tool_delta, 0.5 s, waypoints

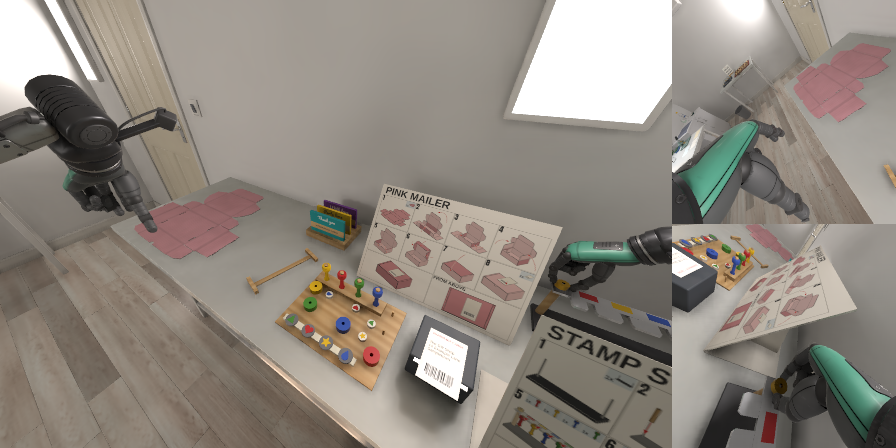R 544 440 364, 0 100 0, -71 0 71, 9, tips 15 32 124, 15 67 125, 6 44 71, -10 40 63, -21 39 57. L -388 242 368, 0 100 1, 84 1 -55, 96, tips 15 12 123, 24 -106 124, 6 -107 125, -10 -40 66, -21 -39 59. Base. Head 9 31. Camera 569, -1 58 81, 100 1 0

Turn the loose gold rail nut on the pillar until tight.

R501500498499500573491t501507498i501493499m500500495r500501496l500501496 L500500500t501500500i500500500m499500500r500500500l500500500 B500500500 E500500
